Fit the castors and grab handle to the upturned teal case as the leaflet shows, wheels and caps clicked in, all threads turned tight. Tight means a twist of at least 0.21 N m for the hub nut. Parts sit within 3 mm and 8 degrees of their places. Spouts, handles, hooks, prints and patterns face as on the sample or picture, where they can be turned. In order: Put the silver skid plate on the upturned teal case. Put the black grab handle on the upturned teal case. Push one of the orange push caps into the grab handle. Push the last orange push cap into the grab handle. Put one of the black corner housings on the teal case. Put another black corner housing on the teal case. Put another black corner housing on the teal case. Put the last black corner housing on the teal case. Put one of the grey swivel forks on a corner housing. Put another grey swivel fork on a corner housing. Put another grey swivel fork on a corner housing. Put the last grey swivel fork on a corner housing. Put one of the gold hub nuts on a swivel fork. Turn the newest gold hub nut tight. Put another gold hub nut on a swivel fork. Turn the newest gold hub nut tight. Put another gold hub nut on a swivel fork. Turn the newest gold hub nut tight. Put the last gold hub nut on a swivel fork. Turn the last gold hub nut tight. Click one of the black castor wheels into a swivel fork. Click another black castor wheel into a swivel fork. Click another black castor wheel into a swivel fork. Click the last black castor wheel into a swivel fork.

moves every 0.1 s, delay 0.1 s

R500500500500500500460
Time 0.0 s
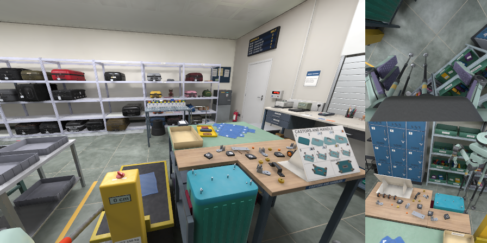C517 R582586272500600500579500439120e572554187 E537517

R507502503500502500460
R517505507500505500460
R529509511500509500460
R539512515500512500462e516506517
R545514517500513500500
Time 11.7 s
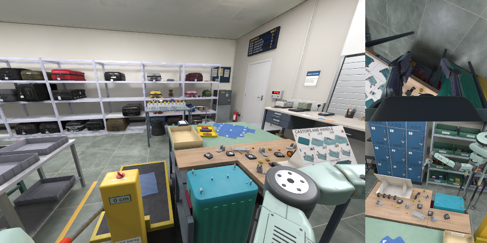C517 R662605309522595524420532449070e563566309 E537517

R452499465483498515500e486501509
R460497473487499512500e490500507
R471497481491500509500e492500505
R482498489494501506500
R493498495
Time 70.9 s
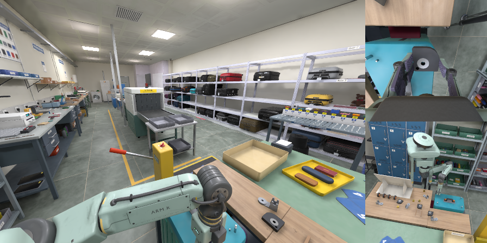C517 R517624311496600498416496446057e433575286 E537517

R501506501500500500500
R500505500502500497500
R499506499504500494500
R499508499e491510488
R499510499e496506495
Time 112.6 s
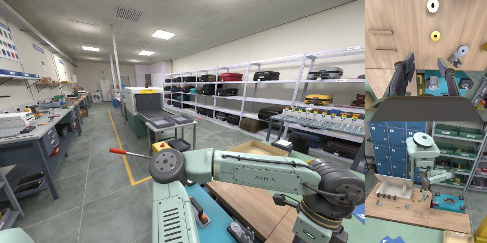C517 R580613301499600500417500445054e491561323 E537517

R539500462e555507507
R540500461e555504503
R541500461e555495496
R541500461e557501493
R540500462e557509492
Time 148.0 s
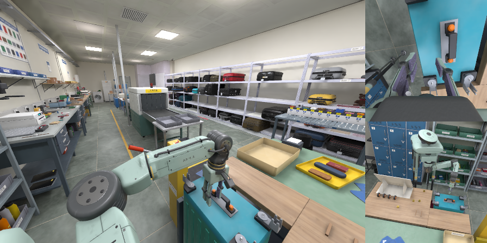C517 R532612346499600501593500538045e453565306 E537517

R529501452499507500500
R529501451499507500500
R528500453499507500500
R528500453499508499500
R529500452499508499500
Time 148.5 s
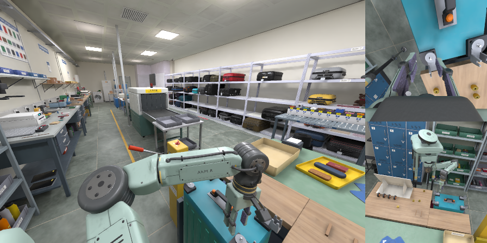C517 R546613322499600501597500526045e458563309 E537517

R528500452499507500500
R529501452499507500500
R528502453499507500500
R528504453499508499500e541496517
R526505455499507499500e544505520
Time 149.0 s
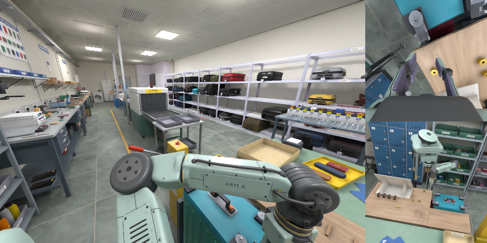C517 R561613297499600501599501513045e473558316 E537517

R521507466499505499500e540514519
R514508478499504500500e529511513
R507507488e515506506
R503503494
hold
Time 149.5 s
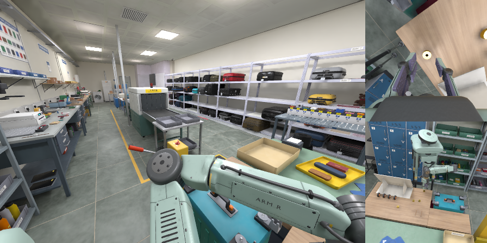C517 R570616282499600500600501504045e490561323 E537517

R501500500
hold
hold
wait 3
R500509500
R500519500
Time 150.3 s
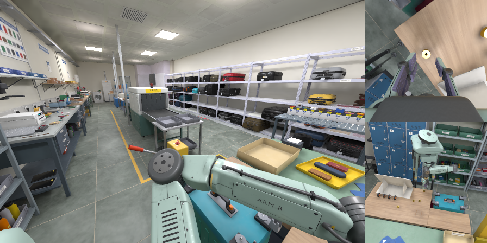C517 R570616281500600500600500504045e490561323 E537517

R500524500
R500524500
R500519500
R500516499500500499470
R500510500
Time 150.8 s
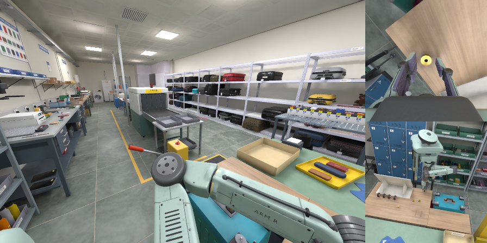C517 R570628281500600500600500504045e491565325 E537517

R499505500
hold
R500500500
hold
hold
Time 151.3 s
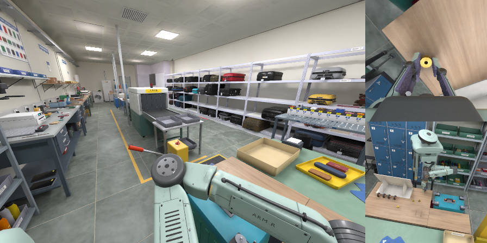C517 R570630281500600500600500504026e491566325 E537517

hold
R499487502500499500500
R496475507500498500500
R489467518500494500500
R483466529500490501500
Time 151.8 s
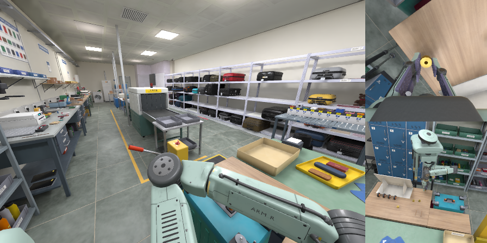C517 R569623283501600500600499506025e489565325 E537517

R477473539500487501500e461496485
R474482544500486501500e460499483
R473489546500485500500
R472493547501484500500
R471497548501484500500
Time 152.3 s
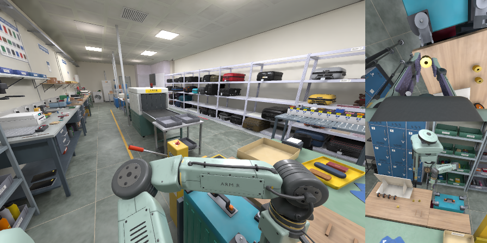C517 R557612304501600499596500530025e470565317 E537517

R471499549501484501500
R472500548501484501500e479504487
R472501548501484501500e481502487
R472501547501484500500e485503489
R472501549501484500500e489504492
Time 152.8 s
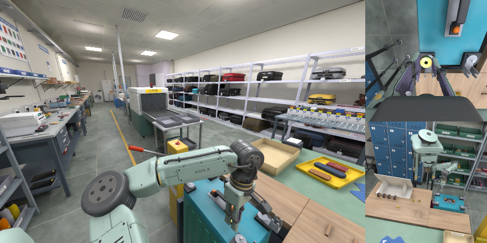C517 R544612326500600499585500553025e456568310 E537517

R473500547501484500500e493501494
R472500548501484501500e495500496
R472500548501484501500e498499498
R472501548500484500500e501500501
R472501548501484500500
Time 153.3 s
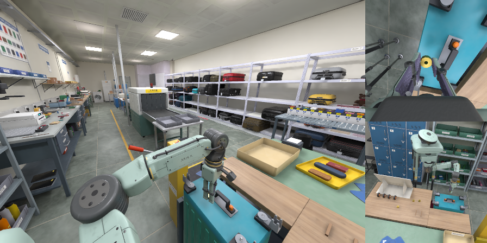C517 R528612354500600499564500577025e453569307 E537517

R473501547501485501500
R474502547501485501500
R475504546501485500500e510500508
R479506537501488500500
R486506525501492501500
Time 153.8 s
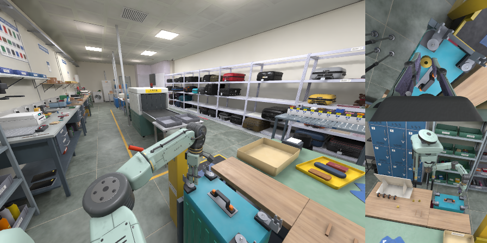C517 R514613377501600499541501591025e456571310 E537517

R494504514501495501500
R498502507
hold
hold
hold
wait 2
